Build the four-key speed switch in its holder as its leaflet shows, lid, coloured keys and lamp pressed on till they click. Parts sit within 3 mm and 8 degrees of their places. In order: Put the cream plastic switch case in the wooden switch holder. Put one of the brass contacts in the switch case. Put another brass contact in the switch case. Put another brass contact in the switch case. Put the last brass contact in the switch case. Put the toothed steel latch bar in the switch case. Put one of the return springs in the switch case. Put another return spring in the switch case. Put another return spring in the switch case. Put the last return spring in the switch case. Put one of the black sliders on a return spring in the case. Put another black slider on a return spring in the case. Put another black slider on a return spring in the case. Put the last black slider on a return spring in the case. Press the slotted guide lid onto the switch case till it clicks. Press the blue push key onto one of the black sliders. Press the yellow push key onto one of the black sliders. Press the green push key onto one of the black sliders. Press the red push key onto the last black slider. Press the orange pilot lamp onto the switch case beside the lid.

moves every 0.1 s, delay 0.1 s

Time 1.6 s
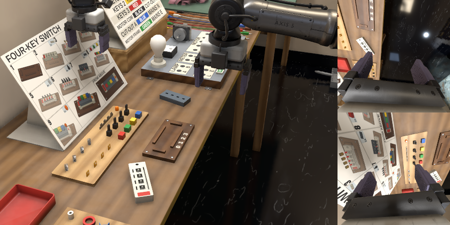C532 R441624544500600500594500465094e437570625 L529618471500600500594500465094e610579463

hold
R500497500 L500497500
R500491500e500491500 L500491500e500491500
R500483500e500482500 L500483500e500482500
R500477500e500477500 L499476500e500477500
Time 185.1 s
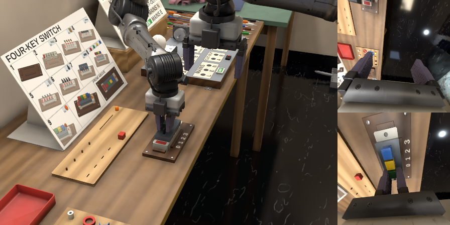C532 R497665500501600500594500465016e468609576 L522598452500600500594500465094e603559444

R500505501
R500502501
R500501501
R500501500
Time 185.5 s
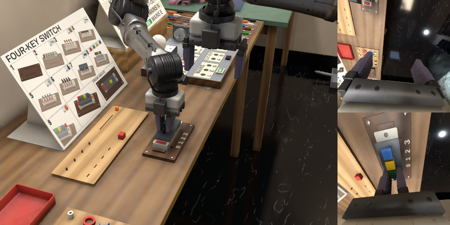C532 R497665500500600500594500465015e468609576 L522598452500600500594500465094e603559444

hold
hold
hold
R500501500500500500510
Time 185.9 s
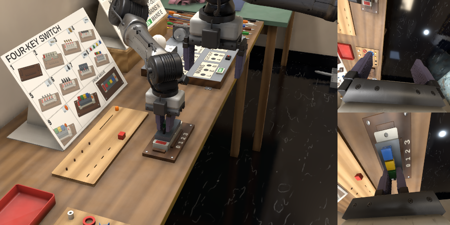C532 R497665500500600500594500465015e468609576 L522598452500600500594500465094e603559444

R500501500500500500507
hold
hold
hold
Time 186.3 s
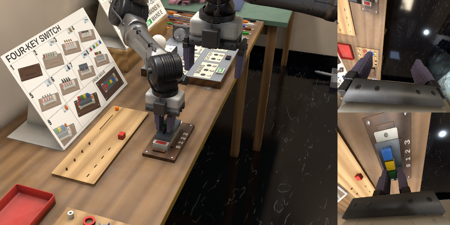C532 R497666500500600500594500465025e468609576 L522598452500600500594500465094e603559444

hold
R500497500
R500494500
R497490500
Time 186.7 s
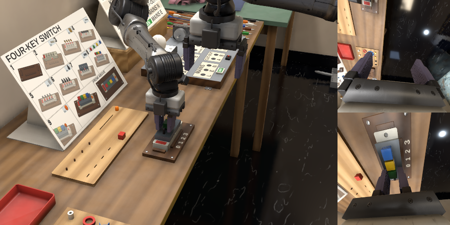C532 R497665500500600500594500465022e468609576 L522598452500600500594500465094e603559444

R492485501
R483485502500500500503
R472491502
R464496503
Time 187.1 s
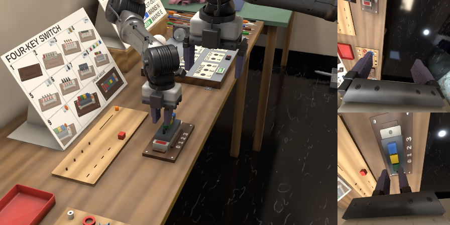C532 R492659501500600500594500465022e463606578 L522598452500600500594500465094e603559444

R459499503
R459500504
R461501504
R466504503
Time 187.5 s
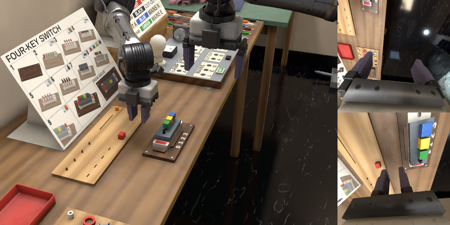C532 R477659502500600500594500465025e457601580 L522598452500600500594500465094e603559444

R474508502
R484511501
R493514501
R497515501
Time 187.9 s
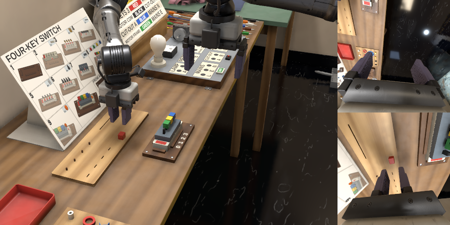C532 R465662503500600500594500465025e453598582 L522598452500600500594500465094e603559444

R499515500
R500512500
R501507500
R500504500
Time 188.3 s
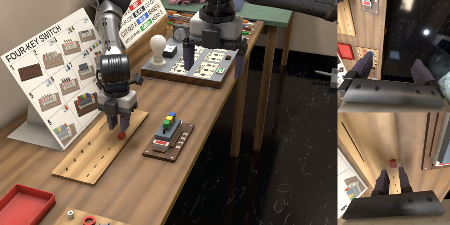C532 R464668503500600500594500465025e455600581 L522598452500600500594500465094e603559444

hold
hold
hold
R500503500
R500506500
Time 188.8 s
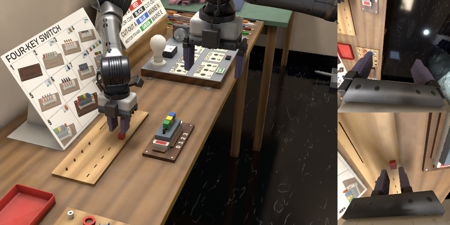C532 R464669503500600500594500465025e455600581 L522598452500600500594500465094e603559444

R500511500
R500514500
R500513500
R500511500
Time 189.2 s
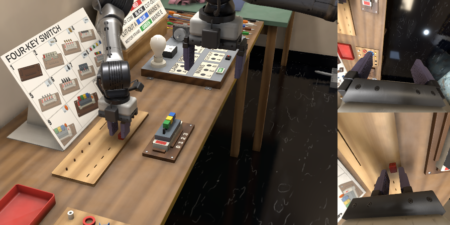C532 R464673503500600500594500465025e457601580 L522598452500600500594500465094e603559444

R500508500
R500505500
hold
hold
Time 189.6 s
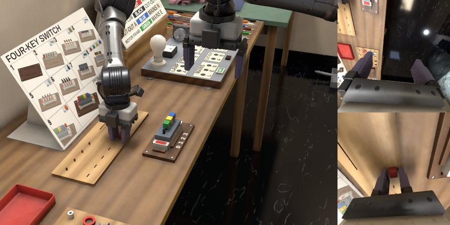C532 R464677503500600500594500465025e458602580 L522598452500600500594500465094e603559444

R500500500500500500475
hold
hold
hold
hold
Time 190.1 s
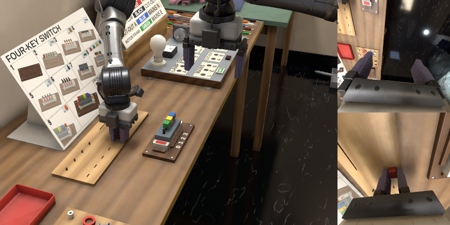C532 R464677503500600500594500465016e458602580 L522598452500600500594500465094e603559444

hold
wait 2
R500497500
R500493500
R500487500
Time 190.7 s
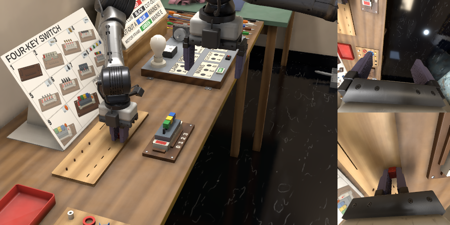C532 R464676503500600500594500465016e458602580 L522598452500600500594500465094e603559444

R500482500
R500477500
R500475500
R502476499
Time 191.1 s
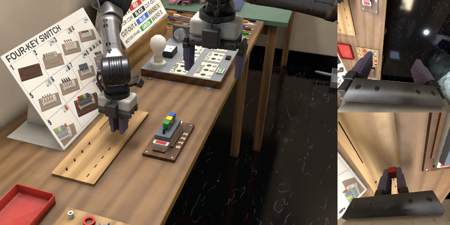C532 R464667503500600500594500465015e455600581 L522598452500600500594500465094e603559444

R507479498
R515484496
R523488494
R532494492
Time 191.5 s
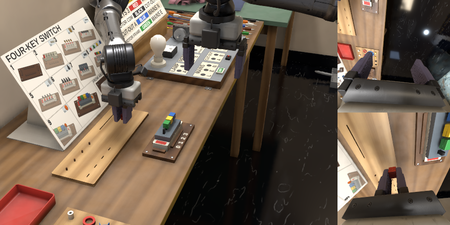C532 R469659502500600500594500465015e454599581 L522598452500600500594500465094e603559444

R538497490
R540500489
R538502490
R532504492
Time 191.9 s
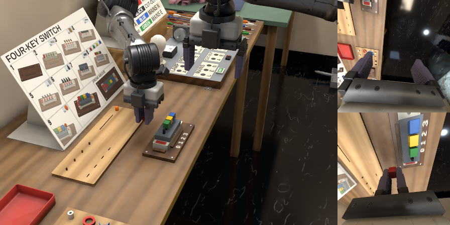C532 R486658497500600500594500465015e462606575 L522598452500600500594500465094e603559444

R525506494
R516508496
R509508498
R505506499
